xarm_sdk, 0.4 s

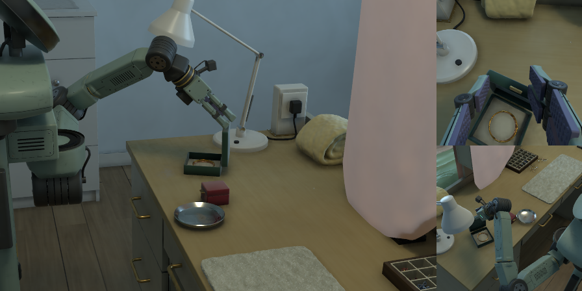R 677 159 906, 69 3 -72, 6 -100 2, 50. Camera 125 -1424 1464, 30 88 -36, 95 -31 4
arm.set_servo_cartesian([676.9, 158.8, 905.8, 178.8, -44.0, 4.2])
arm.set_gripper_position(352)

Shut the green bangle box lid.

arm.set_servo_cartesian([641.9, 174.2, 897.0, 179.7, -43.2, 3.5])
